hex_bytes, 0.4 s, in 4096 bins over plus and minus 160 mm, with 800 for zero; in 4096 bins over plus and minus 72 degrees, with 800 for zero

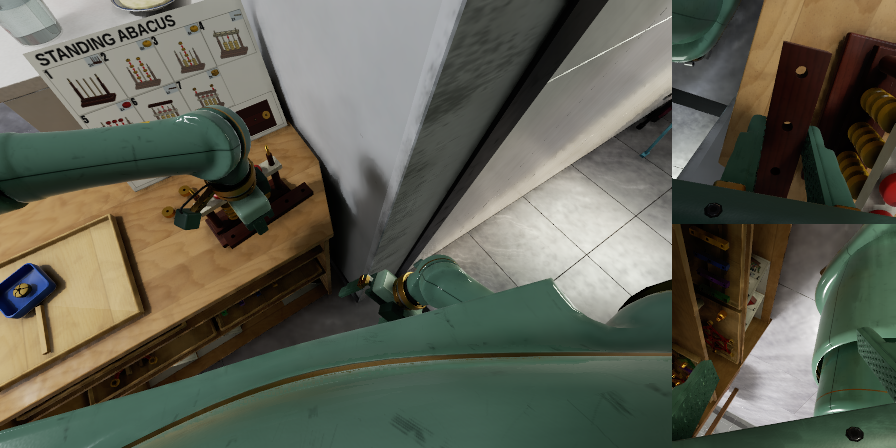R 63 647 119, -57 82 -6, 75 48 -46, 110. L -150 470 245, 0 100 0, -63 0 78, 29. Camera 1323, 0 89 45, 100 0 0

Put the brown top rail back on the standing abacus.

8008008008008008000008779114C1800800800D35
